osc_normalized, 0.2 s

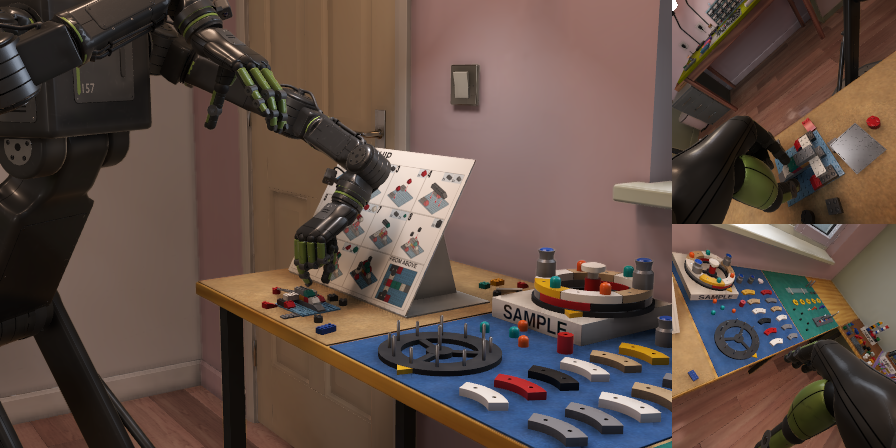R 492 -166 347, 0 0 -100, 100 0 0, 96, tips 15 -12 123, 21 106 124, 4 106 125, -13 107 122, -28 104 102. L 475 99 55, 1 0 -100, 53 85 0, 10, tips 15 -29 125, 15 -64 125, 7 -44 74, -10 -40 66, -22 -39 60. Base. Camera 1139 -1251 416, -41 89 -17, 91 42 -1

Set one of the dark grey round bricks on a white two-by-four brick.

[0.002, -0.001, -0.001, 0.000, 0.000, 0.000, -1.00, 0.000, 0.000, 0.000, 0.000, 0.000, 0.000, 0.000, 0.000, 0.000, 0.000, 0.000, 0.000, 0.000, 0.000, 0.000, 0.016, 0.008, 0.009, 0.000, -0.001, 0.083, 0.76, 0.001, 0.006, 0.000, 0.000, -0.006, -0.001, 0.000, 0.000, 0.000, 0.000, 0.000, 0.000, 0.000, 0.000, 0.000, 0.000, 0.000, 0.000]
